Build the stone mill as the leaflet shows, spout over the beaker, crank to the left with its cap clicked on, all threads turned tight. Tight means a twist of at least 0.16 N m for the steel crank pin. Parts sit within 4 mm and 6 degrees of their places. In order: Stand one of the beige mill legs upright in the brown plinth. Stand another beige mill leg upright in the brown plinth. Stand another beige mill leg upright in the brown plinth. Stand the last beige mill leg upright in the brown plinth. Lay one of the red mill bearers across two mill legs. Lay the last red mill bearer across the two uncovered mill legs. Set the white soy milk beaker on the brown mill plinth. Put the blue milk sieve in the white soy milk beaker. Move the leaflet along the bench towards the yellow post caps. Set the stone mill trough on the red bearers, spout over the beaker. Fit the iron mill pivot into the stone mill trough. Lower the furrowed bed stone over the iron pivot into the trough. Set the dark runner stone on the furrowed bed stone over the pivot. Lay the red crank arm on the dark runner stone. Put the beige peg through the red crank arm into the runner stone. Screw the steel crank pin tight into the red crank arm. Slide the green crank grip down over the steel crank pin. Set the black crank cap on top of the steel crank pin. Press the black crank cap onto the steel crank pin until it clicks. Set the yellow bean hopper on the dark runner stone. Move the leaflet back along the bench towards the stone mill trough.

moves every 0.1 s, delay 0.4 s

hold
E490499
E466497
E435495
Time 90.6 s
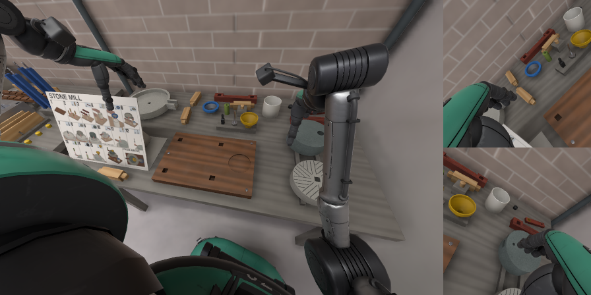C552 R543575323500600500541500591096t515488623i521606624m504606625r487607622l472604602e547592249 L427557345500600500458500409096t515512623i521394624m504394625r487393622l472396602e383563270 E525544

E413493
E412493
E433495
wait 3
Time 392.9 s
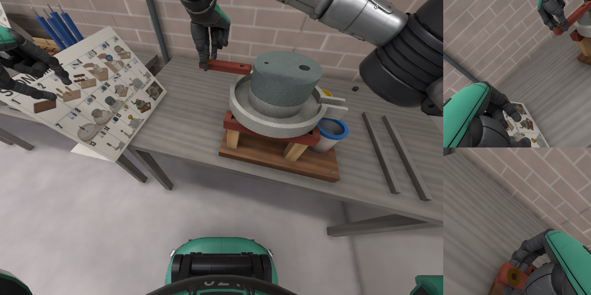C556 R489553355502600499525501597022t515526624i523563626m506563625r490543556l478542551e559522296 L416546316511597523459526413013t515473624i515432625m507457574r490460566l478461559e379566231 E500542

R505500498
R506499498
R507499498
R507499498
R506500498499500500500
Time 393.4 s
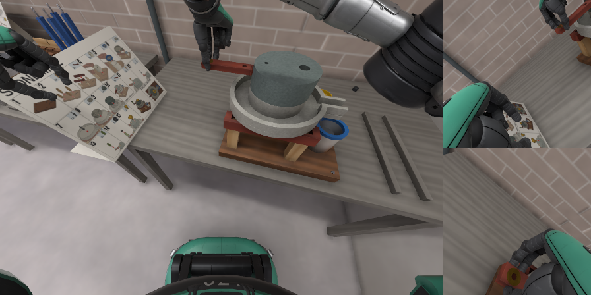C556 R491553354502600499525501597022t515526624i523563626m506563625r490543556l478542551e561522295 L416546316511597523459526413013t515473624i515432625m507457574r490460566l478461559e379566231 E500542

R506500498
R506500498
R506499498
R506499498t500526491
R506499498
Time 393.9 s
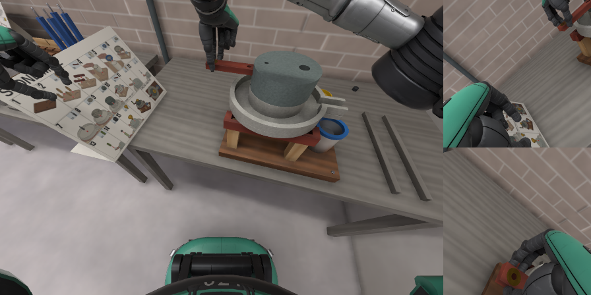C556 R494553353502600499525501597022t515526624i523563626m506563625r490543556l478542551e564522295 L416546316511597523459526413013t515473624i515432625m507457574r490460566l478461559e379566231 E500542

R506500499
R506500499
R506499498
R506499498
R506499498
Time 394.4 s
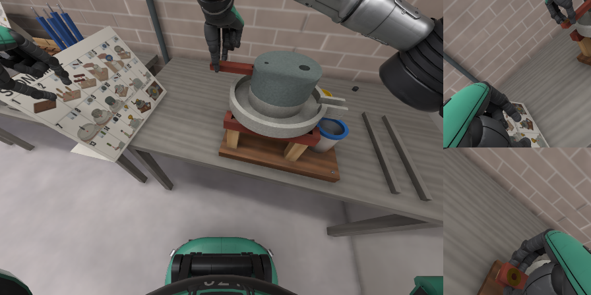C556 R497553352502600498525501597022t514526624i523563626m506563625r490543556l478542551e567523295 L416546316511597523459526413013t515473624i515432625m507457574r490460566l478461559e379566231 E500542

R506500499
R506499498
R506500498e507497498
R507499498
R506499499
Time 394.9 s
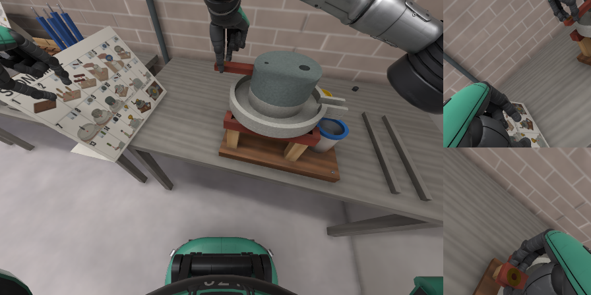C556 R500553352502600498525501597022t514526624i523563626m506563625r490543556l478542551e570523294 L416546316511597523459526413013t515473624i515432625m507457574r490460566l478461559e379566231 E500542

R506499498
R504500499
hold
hold
Rt500515496i499493498m500493497
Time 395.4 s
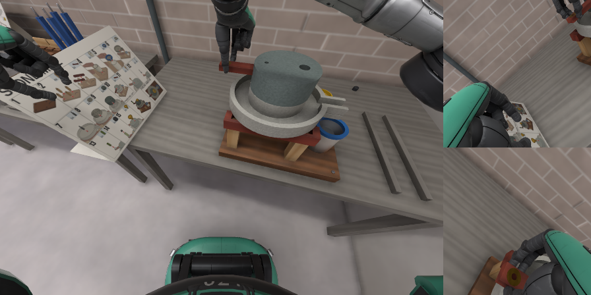C557 R503553351502600498525501597022t514526624i523563626m506563625r490543556l478542551e573523293 L416546316511597523459526413013t515473624i515432625m507457574r490460566l478461559e379566231 E500542

Rt500501500i500499500m500499500
Rt500499500i500501500m500501500
Rt500499500i500502500m500502500
Rt500499500i500502500m500502500
Rt500498500i500503500m500503500
Rt500493500i500509500m500507500r500498502l500499501
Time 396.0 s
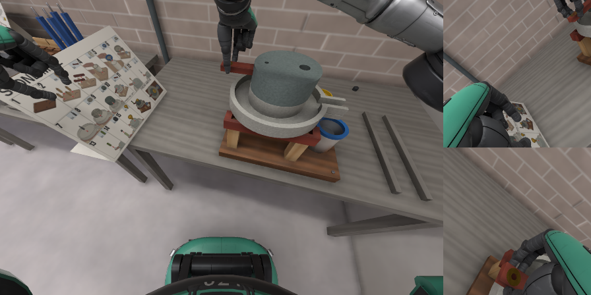C557 R504553351502600498525501597023t515526624i523564626m506564625r490543556l478542551e574523293 L416546316511597523459526413013t515473624i515432625m507457574r490460566l478461559e379566231 E500542

Rt500495500m500508500r500498506l500500503
Rt500497500r500499505l500499504
Rr500499503l501498506
Rt500501500r500500505
Rl500500503
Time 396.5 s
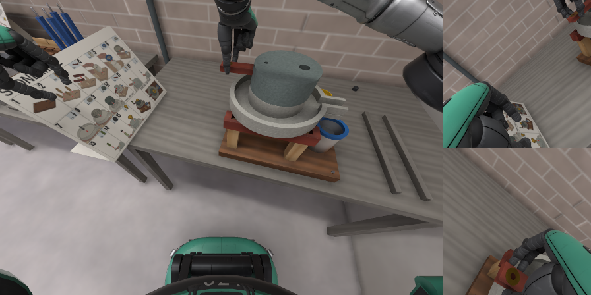C557 R504553351502600498525501597035t515520625i524571626m506570625r490541557l478541551e574523293 L416546316511597523459526413013t515473624i515432625m507457574r490460566l478461559e379566231 E500542

Rr500500504l500500502
Rr500500502
hold
hold
R498494500
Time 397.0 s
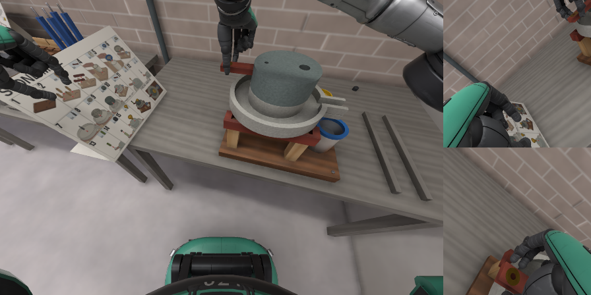C557 R504553351502600498525501597040t515519625i524575626m506574625r490540564l478540558e574523293 L416546316511597523459526413013t515473624i515432625m507457574r490460566l478461559e379566231 E500542

R496484501
R494472501
R494462501
R495458501
R497461501
R499472500
R500486500
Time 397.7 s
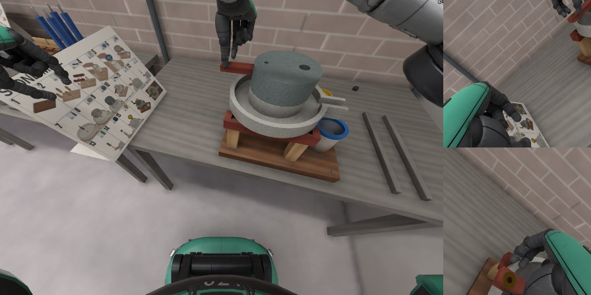C557 R503548351502600498525502597040t515519625i524575626m506574625r490540566l478539559e571520293 L416546316511597523459526413013t515473624i515432625m507457574r490460566l478461559e379566231 E500542

hold
R501500500
hold
hold
hold
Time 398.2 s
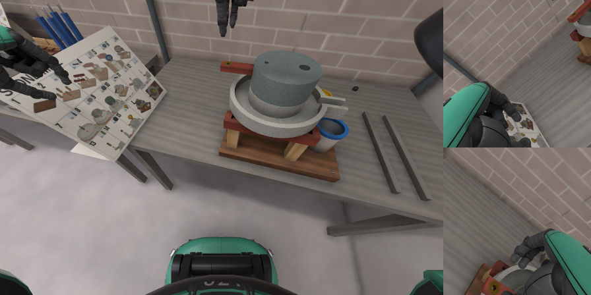C556 R501532352503600498525501597040t515519625i524575626m506574625r490540566l478539559e566513293 L416546316511597523459526413013t515473624i515432625m507457574r490460566l478461559e379566231 E500542

B501500499
B505499495
B512498489
B520497483
B526496478
B531494473
B535493469
